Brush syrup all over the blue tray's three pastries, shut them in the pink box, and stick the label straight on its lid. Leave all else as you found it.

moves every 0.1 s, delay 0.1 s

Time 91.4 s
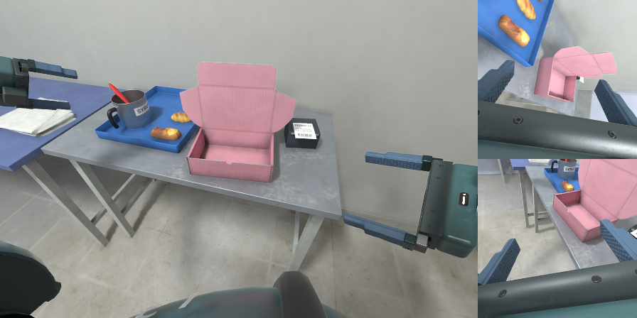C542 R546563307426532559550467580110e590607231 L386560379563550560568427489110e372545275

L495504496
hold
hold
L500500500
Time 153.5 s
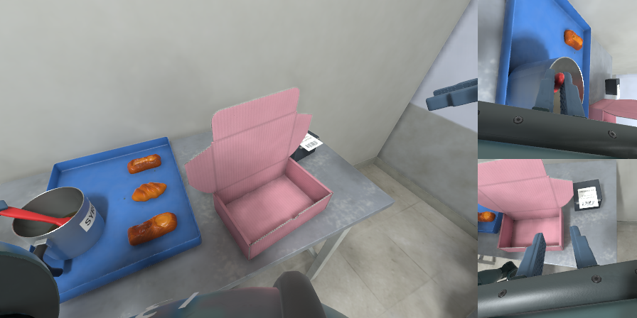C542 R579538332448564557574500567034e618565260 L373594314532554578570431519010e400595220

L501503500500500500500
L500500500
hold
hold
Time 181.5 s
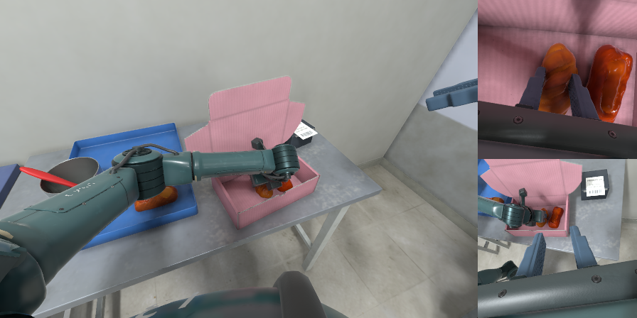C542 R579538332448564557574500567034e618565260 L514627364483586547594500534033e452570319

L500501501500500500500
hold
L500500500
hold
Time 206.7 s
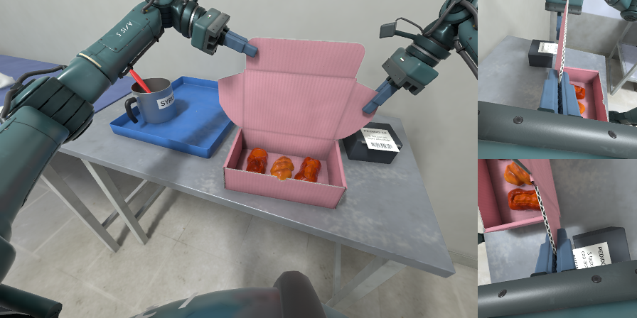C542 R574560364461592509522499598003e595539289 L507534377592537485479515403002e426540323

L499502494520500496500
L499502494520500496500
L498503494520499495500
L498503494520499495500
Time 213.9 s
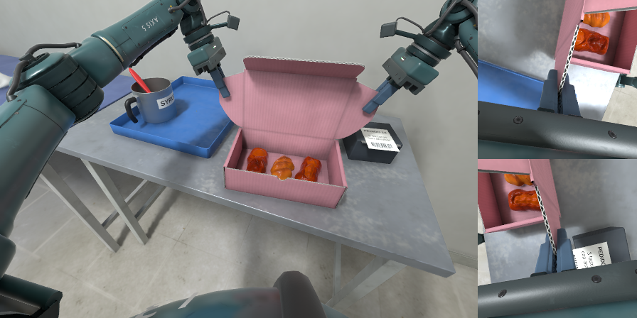C542 R574560364460591509522500598003e595539289 L489562383539591490478499402002e433531325

hold
L500500500501500500504
hold
hold
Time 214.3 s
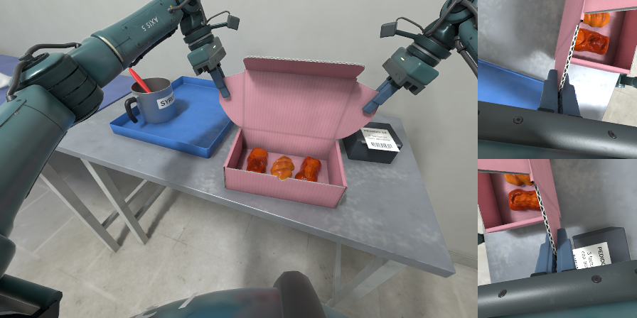C542 R574560364460591509522500598003e595539289 L489562383539591491478499402002e432531325

hold
R499500498499504500500 L500500499500496500500
R499500497499508500500 L500500497500491500500
R498500495500513500500 L500500495500486500500
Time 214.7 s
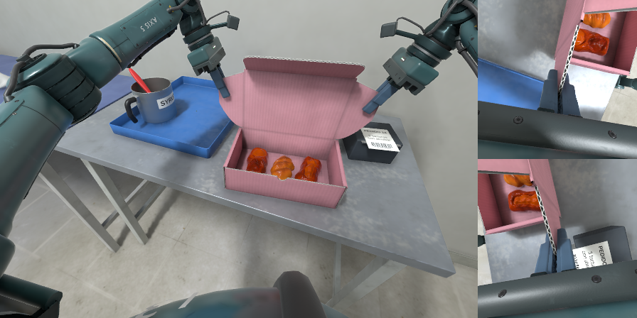C542 R574560363461591511527500596003e597540288 L489562382540591493484499401002e430532324

R497500493500517500500 L500500493500483499500
R496500493500519500500 L500500492500482499500
R495500493500519500500 L501499491500481499500
R495500493500519500500 L501500491500481499500
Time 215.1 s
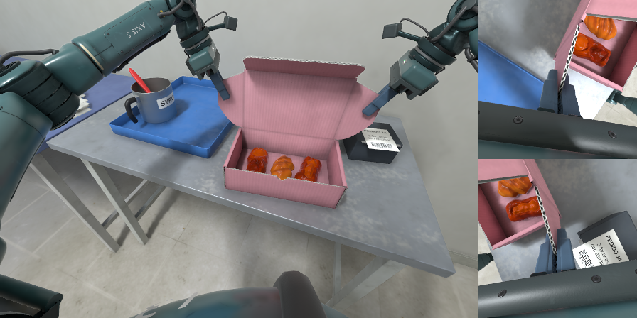C542 R573560361465591522551499586003e603546283 L489562379540591504510500400002e421534322

R494500493500519500500 L502500491501481499500
R494501493500519500500 L503500491501481499500
R493501493501519500500 L503500491500481499500
R493501494501519500500e503510495 L504500491500482499500
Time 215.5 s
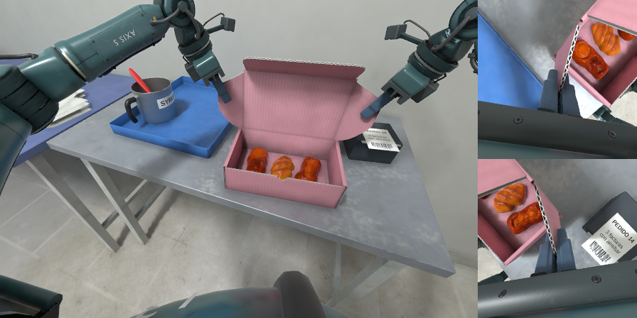C542 R571560358472591532573498569003e608549279 L490562376538591517537502407002e414534320

R493501495501519500500 L504500491500482499500
R492501495501519500500 L505500491501481498500
R492501495501518500500 L505500491501481498500
R492501495502518500500 L505501492501482498500
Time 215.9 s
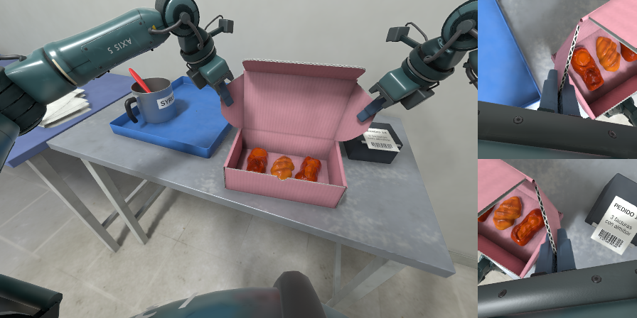C542 R568560355482590541589497546003e608553278 L491562372533590529561504421002e411533318

R492501495502519501500 L506501492501482498500e499493499
R491501496502519501500 L506501492501482498500e501494500
R491501497502518501500 L506501492501482498500
R491502497503518501500 L507502493501482497500
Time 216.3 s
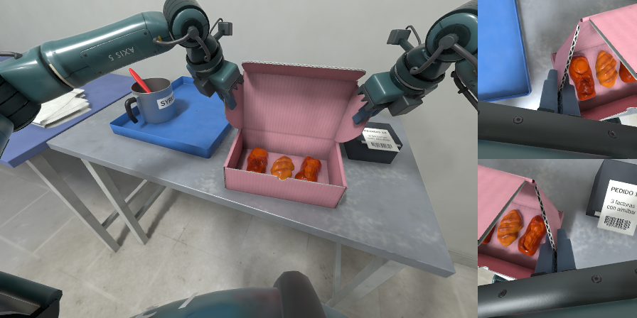C542 R565561353493588547598497520003e608554278 L493563369526588540580504440002e412531318

R491502497503518501500 L507502493501482497500
R491502497504518501500 L507502493502482497500
R490502498504518501500e495499505 L507503493502482496500
R490503497506517501500e498496503 L507504492503483495500
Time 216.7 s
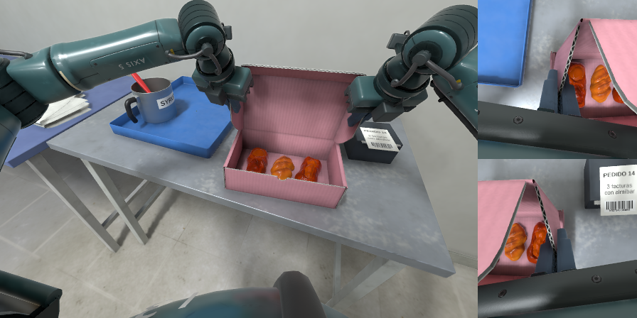C542 R562561352504585552600498497003e606555279 L495563367518585549592503461002e414531319

R491504496508516501500e501493501 L506505491505484495500
R491507494511514500500e505496497 L505508490508487494500
R492509492513511499500e506503494 L503510488511489494500
R493511490516507498500e506510491 L501513487514493494500
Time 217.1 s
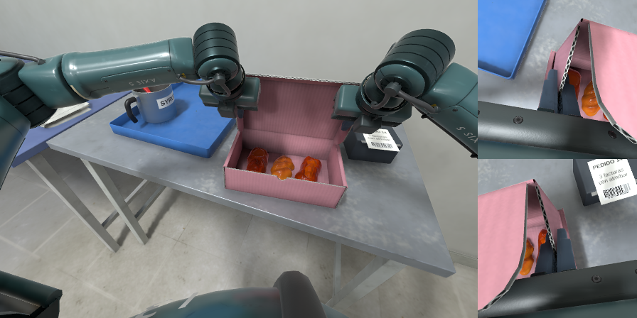C542 R558564349517576563596502472003e607554278 L497566363511575565599499484002e417532320

R495513489517504497500e509509488 L500514488515496494500
R496514489517500496500e513505485 L499516488516500495500
R498514490516497495500e512504484 L498516490516502497500
R498512492513496494500e509508486 L497513492513503498500
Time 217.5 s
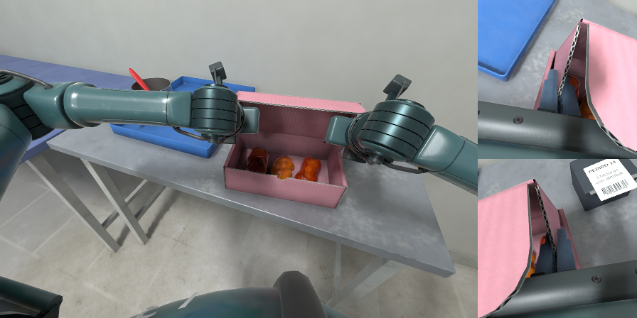C542 R557569345522556580595505471003e612557272 L496571358514556582599496486002e414538320

R499508495508496495500 L498510494509503499519
R499504498504497497500 L499506496504503500500
hold
hold
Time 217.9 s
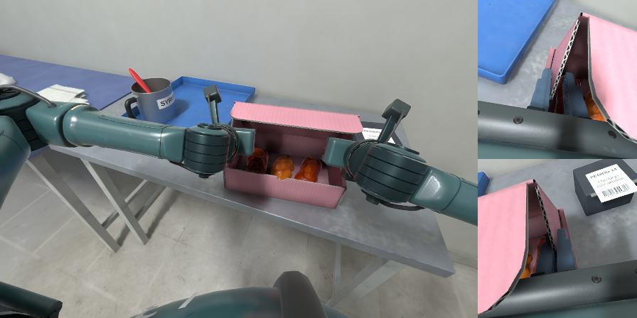C542 R557571343521549585596503474003e614559269 L496574357517549586598497482022e412541319

R499501501 L499499500
L498496494500503500500
L497492486501508501500
L496487477501513501500
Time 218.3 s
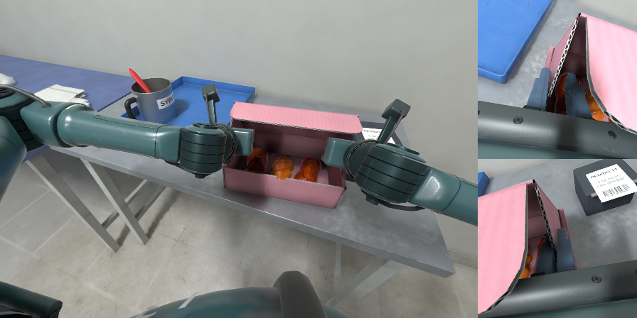C542 R557571343521549585597503474003e614559269 L495573355520549585598497479021e411541318

L494484473501517501500e469488483
L488487478501519501500
L482492488500520501500
L477496497500519501500
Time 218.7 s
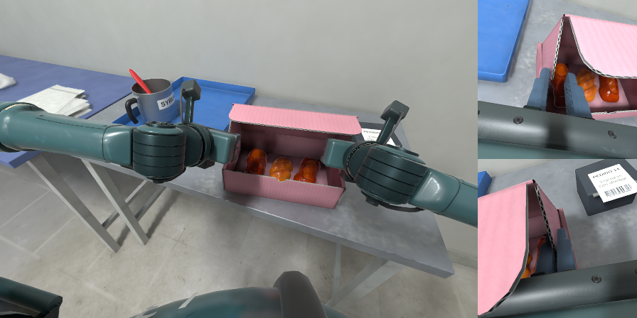C542 R557572343520549585597504475003e614560269 L491568345542549577588499453021e393537306

L476495500500519500540
L482490496498519500540
L491482490496519501540
L501474484494518502540
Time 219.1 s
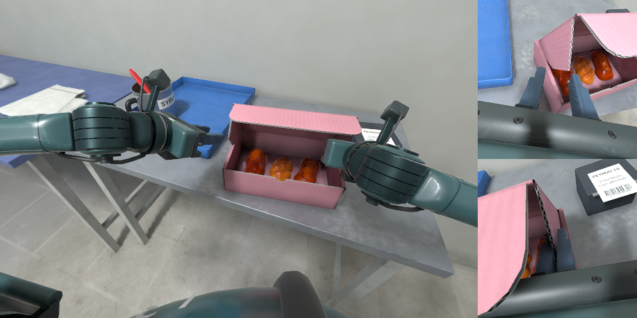C542 R557572343520549585597503475003e614560269 L483565344558551564575498433037e380536292

L508470481493518503540
L513470481492518504534
L515472484491518504500
L517475490491517503500
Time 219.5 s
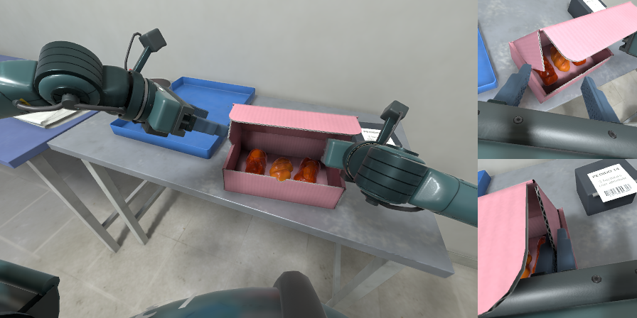C542 R557572343520549585597503475003e614560269 L487553337569559541556493417073e378531288

L518479497491517503500
L520483505491517503500
L522485511491517503500e530488530
L523489514491517503500
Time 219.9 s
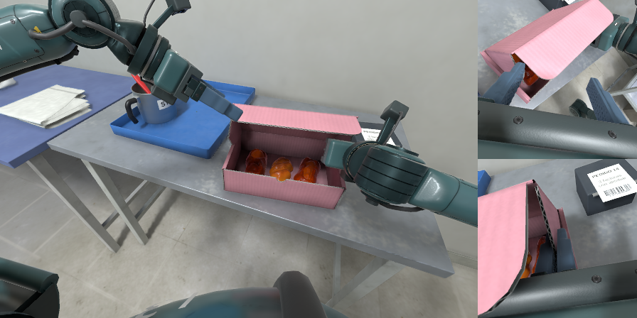C542 R557572343520549585597503475003e614559269 L496543338574567512532482407085e389525301

L524491515492517503500
L526495515491517503500
L529498514491517503500
L532503513491517503500
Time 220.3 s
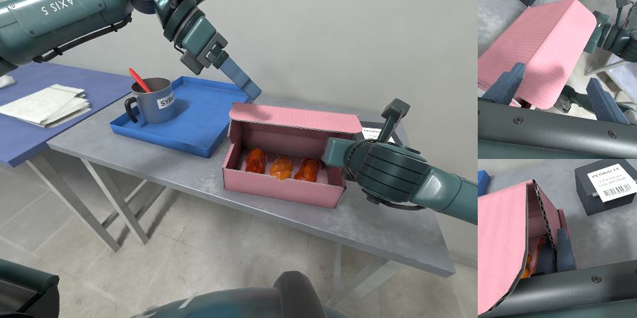C542 R557571343520549585597503475003e614559269 L505540343571570488511472405085e402523311

L535507513491516503500
L537511512491516503500
L538514511492515503500
L533513509493513503500
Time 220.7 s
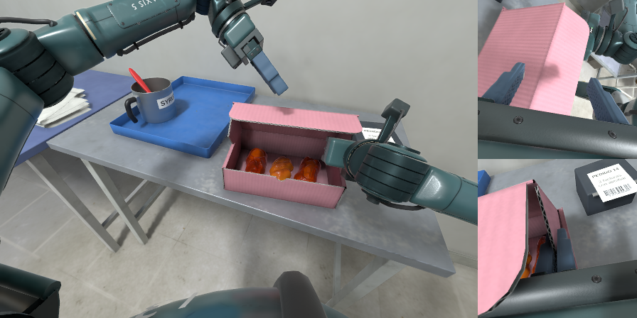C542 R557571343520549585597503475003e614559269 L520543348561569462490459409085e426524322

L524510507495509502500
L513505504
L504502502
L500500502500500500500
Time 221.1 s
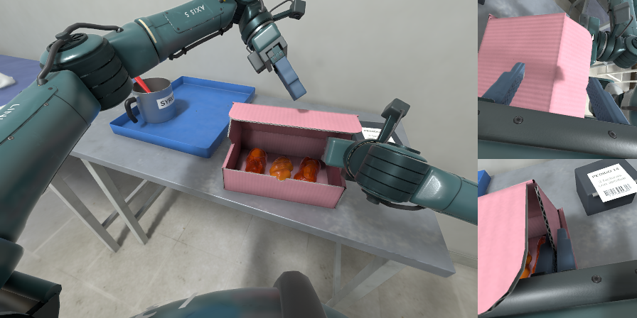C542 R557571343520549585597503475003e614559269 L528547350555568451481453414085e446525325

hold
hold
L499504497
L498509495
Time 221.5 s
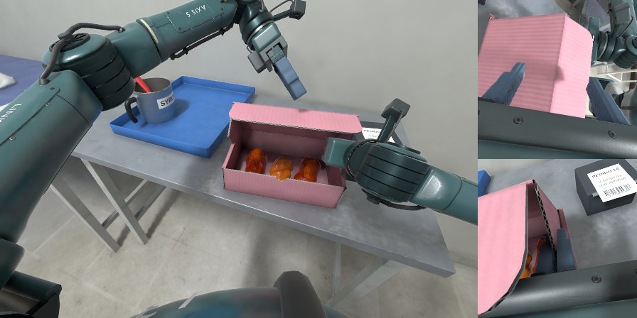C542 R557571343520549585597503475003e614559269 L528547350555568451480453414085e446526325

L497513494
L497514493
L498514493
R500500500501501500520 L498511495
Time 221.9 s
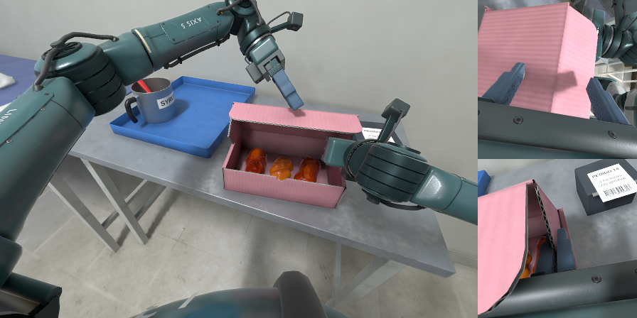C542 R557571343520549585597503475003e614559269 L527553347555568451481453414085e442529325

L499506497
hold
hold
R500500499
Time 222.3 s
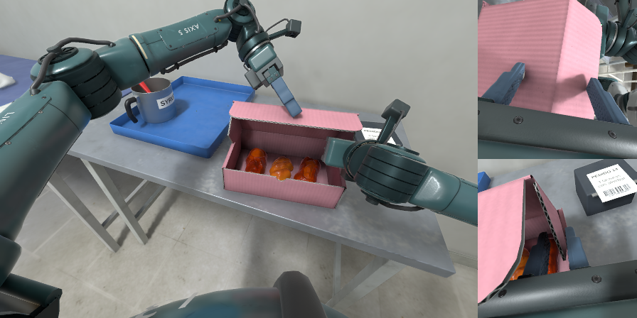C542 R557571343521548585597503474023e614559269 L527554346555568451481453414085e440530325

R498497494500497499500
R496493488500492499500
R493487480500487499500
R493485475499485499500
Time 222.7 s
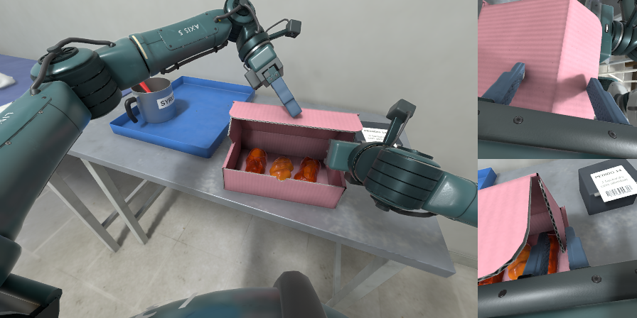C542 R556570340515548586598502481023e616559267 L527554346555568451481453414085e440530325

R499487476499483499500
R508491481500482500500
R517495486500481500500
R522498492499481500493
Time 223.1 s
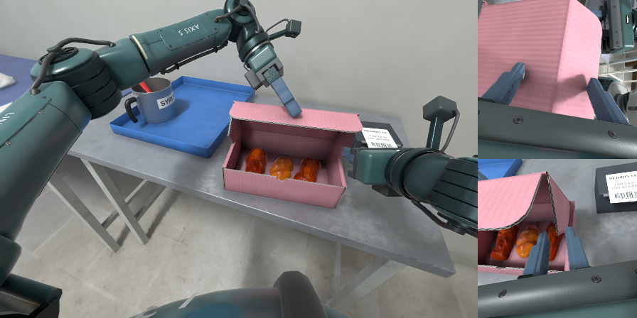C542 R558565330491549587600501510023e628552248 L527554346555568451481453414085e440530325

R525497505496483502500
R524495520493486504500 L500501499500500500500
R518492535491490505494e499490511 L499505496503500499500
R508494545488494506500e492494537 L498509493507500499500e484499499
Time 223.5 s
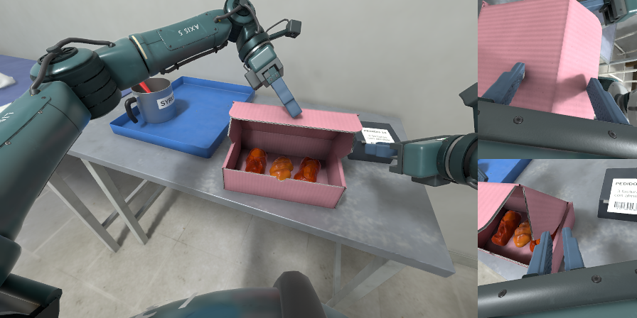C542 R567563337472555579595507529009e631546238 L527555346555568452480455413085e439530325

R492501546486495506497 L497513489511500498500e476497497
R479509543486495505500 L497515487513500497500
R468517537487496504497 L496517486514500497500
R461521533488496504500 L497517486514500497500
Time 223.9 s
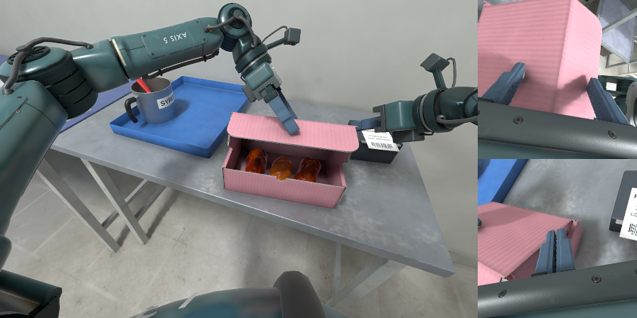C542 R562564353463565566592519533000e626546254 L526560342558573463479470407085e431529324

R459522530489496504500 L497515489511500497500
R460521530489496505500 L498512491508500498500
R463519532487497505500 L499508495504500499500
R465517535486497505500
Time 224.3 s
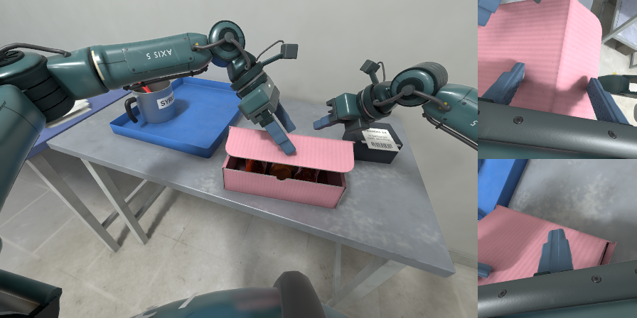C542 R545573366455573551589531534000e613549274 L525565338560576476479486403085e423530322

R468514535486498504500
R472516532487498504500
R482520519491499503500
R492525506
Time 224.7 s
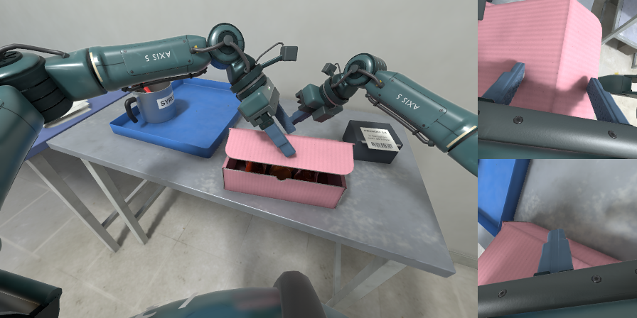C542 R532580380448579533585543530000e588548292 L525566337561576476479486403085e422530322

R498522496
R498514492
R499506494500500500500
hold
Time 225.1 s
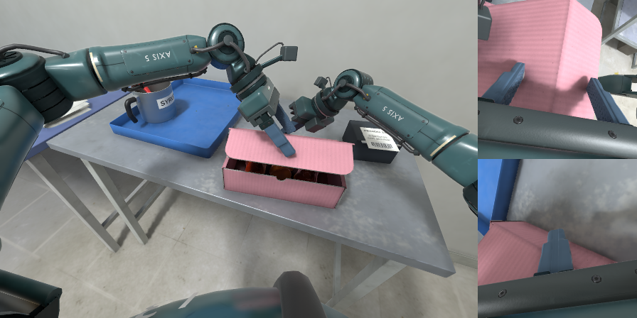C542 R531587378448579533585544530000e589552292 L525566337561576476479486403085e422530322

hold
hold
L500503501505500499493
L501505503511500498500
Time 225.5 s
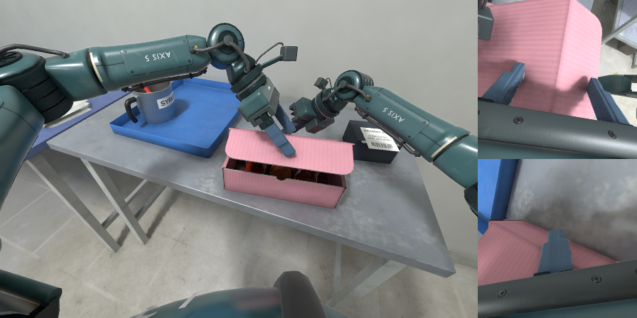C542 R531587378448579533585544530000e589552291 L525566337561576476479487403084e422530322

L501505503513500497493
L501504503512500497500
L500505503512500498495
L500504503512500498500
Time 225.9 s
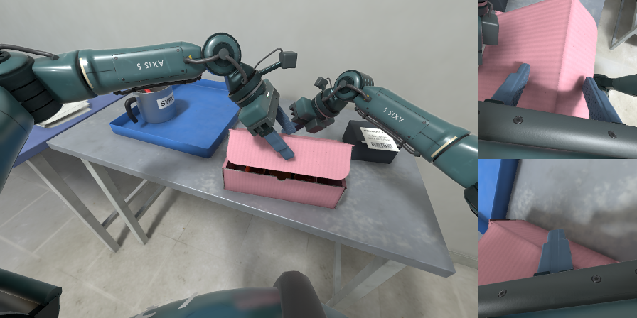C542 R531587378448579533585544530000e589552291 L525568338564576492478508403068e418530321

L501504503512500497495
L501504503511500497500
L501505504511499498494
L501505505511499498500
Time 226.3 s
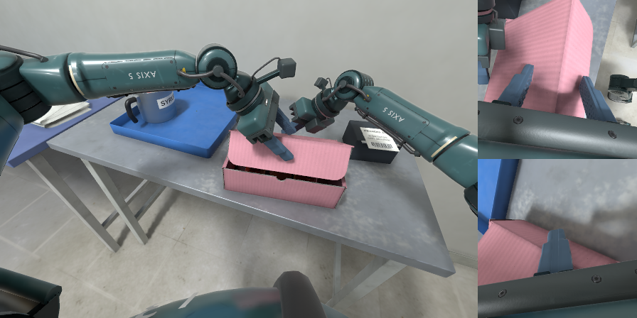C542 R531587378448579533585544530000e589552291 L525569339567574504479524405058e416529320

L501505505511500498495
R500501500 L501504505510500498500
L501504505510499498493
L501502506511499497494
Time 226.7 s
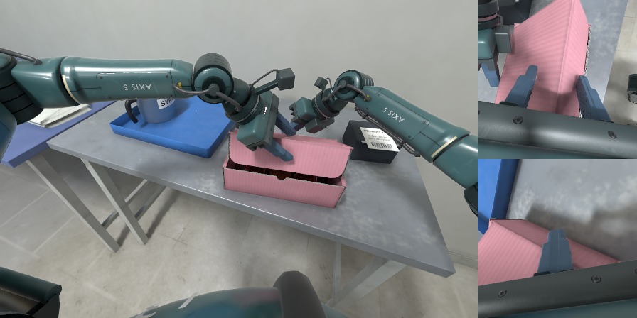C542 R531587378448579533585544530000e589552291 L526570340569571513479536409051e414529319

L500502504
L500502504503500500500
R500500500
hold
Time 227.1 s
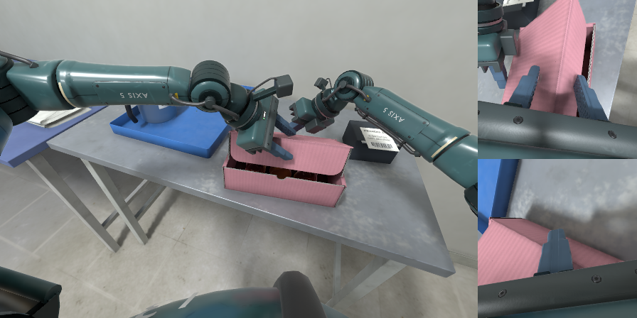C542 R531587378448579533585544530000e589552291 L526570341570569519480544413048e413529319

L500501503
hold
hold
L500504502502499500500
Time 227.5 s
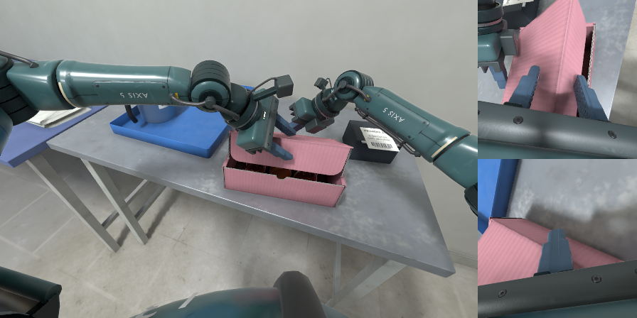C542 R531587378448579533585544530000e589552291 L526570341570569519480544413048e413529319

L499507501505499499500e498498499
L499510500507499499500e497501499
L499512499509499499500e496504499
L498513499509499498500
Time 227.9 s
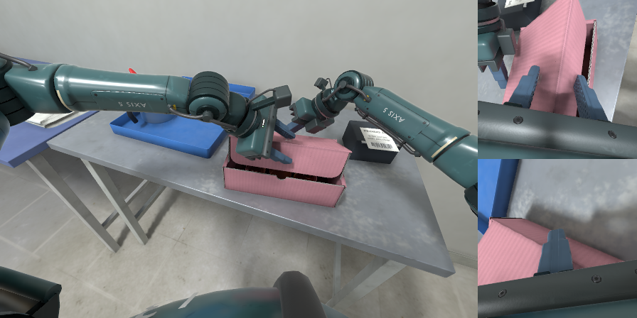C542 R531587378448579533585544530000e589552291 L526573340571566524481551416048e412529319

L499513499508500498504
L499510499
L499508499499499501507
L499505498494499502500
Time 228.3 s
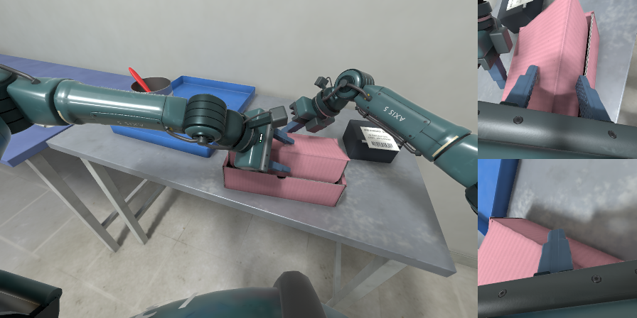C542 R531586378448579533585544530000e589552291 L525576338573562529482558421057e411532318

L499503498491499503507
L498504496488500504500
L498502495486500504506
L498503494485500504500e506494502
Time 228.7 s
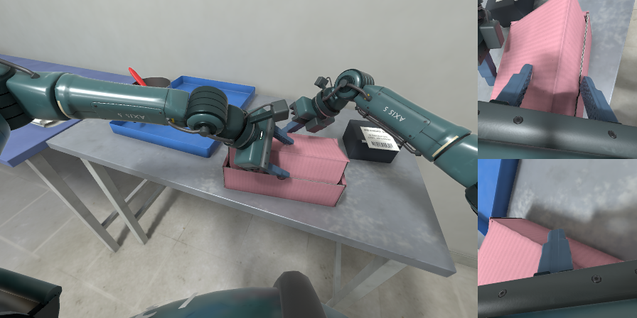C542 R531586378448579533585544530000e589552291 L525577337571568521481547414070e412531318

L499503494485500504505e505495502
L499505493487500503500
L498509493490500503500
L498513493493500502503
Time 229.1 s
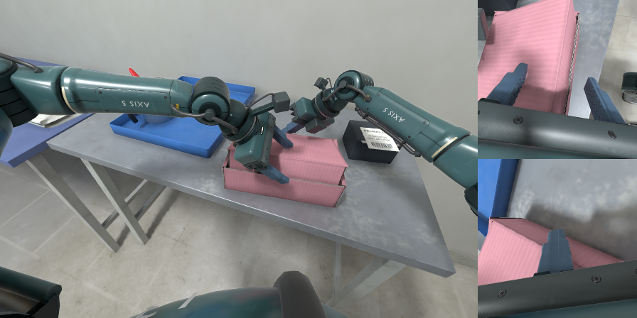C542 R531587378448579533585544530000e589552291 L524578334568573508479530407078e413529319

L499517494497500501505
L499519496
L499517497500500501500
L499515498501499501500
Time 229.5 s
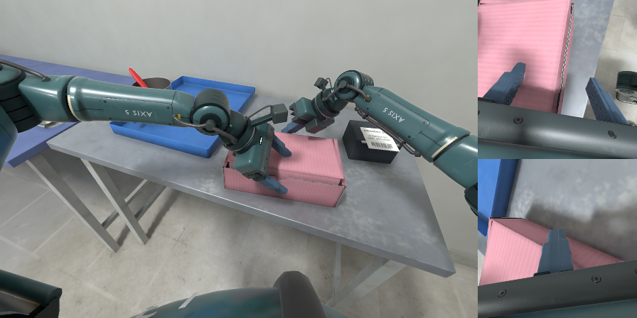C542 R531587378448579533585544530000e589552291 L524585332568573507479528406083e413533319

L500512498501499500500
L500509499500500500500
L500506499
hold
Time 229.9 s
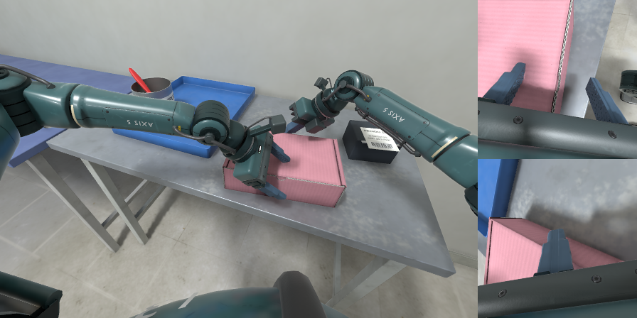C542 R531587378448579533585544530000e589552291 L524588332568573508479530407083e413534319

L500503500
hold
hold
R501491503 L500494500
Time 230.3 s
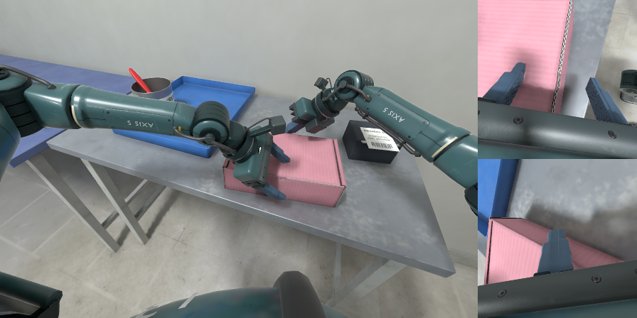C542 R531587378448579533585544530000e589552291 L524588332568573508479530407083e413534319

R505482504500502501500 L498485502499499501460
R516477501499506504500 L489477513497495498460
R528479497498511508500 L480476524494492496460
R536484494497514510500 L472480533491489494460e474498486
